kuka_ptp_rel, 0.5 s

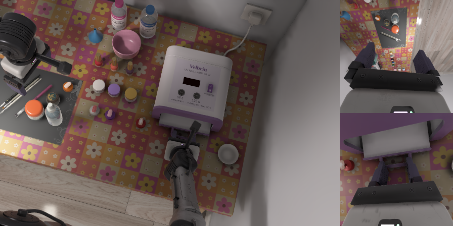R joints 18 55 -59 70 -2 -8 -108, 486 -495 26, 71 4 -70, 6 -100 0, 46. L joints 85 7 -94 97 -96 85 -14, 441 -83 358, 0 -3 -100, -97 26 -1, 94. Torso joints 564. Camera 27 -415 1426, 36 -1 -93, 24 -96 11

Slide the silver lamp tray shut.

R: PTP_REL {A1 2.31, A2 -0.63, A3 -2.15, A4 -1.54, A5 1.00, A6 0.35, A7 -0.13}
L: PTP_REL {A1 0.03, A2 0.02, A3 0.01, A4 -0.09, A5 0.00, A6 0.01, A7 -0.11}
